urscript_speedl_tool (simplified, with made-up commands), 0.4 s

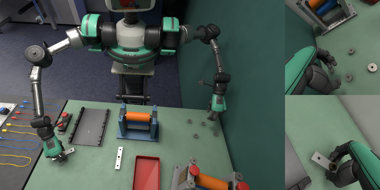R -422 832 252, -1 100 1, 44 1 -90, 19, tips 16 32 123, 23 66 125, 6 66 124, -10 43 55, -22 42 51. L 400 732 446, 0 100 0, 8 0 100, 33, tips 15 -23 125, 24 -70 126, 7 -71 125, -10 -41 66, -21 -39 60. Base. Camera 849, 1 78 62, 100 -1 0

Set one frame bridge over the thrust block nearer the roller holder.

right: speedl(in_tool([0.046, -0.001, -0.080, 0.00, 0.00, -0.14]), a=5)
right: rq_move(243)
right: set_thumb([0.000, 0.000, 0.000])
right: set_index([0.000, 0.000, 0.000])
right: set_middle([0.000, 0.000, 0.000])
right: set_ring([0.000, 0.000, 0.000])
right: set_little([0.000, 0.000, 0.000])
left: speedl(in_tool([0.000, 0.000, 0.000, 0.00, 0.00, 0.00]), a=5)
left: rq_move(167)
left: set_thumb([0.000, 0.000, 0.000])
left: set_index([0.000, 0.000, 0.000])
left: set_middle([0.000, 0.000, 0.000])
left: set_ring([0.000, 0.000, 0.000])
left: set_little([0.000, 0.000, 0.000])
set_base([0.000, 0.000, 0.000])
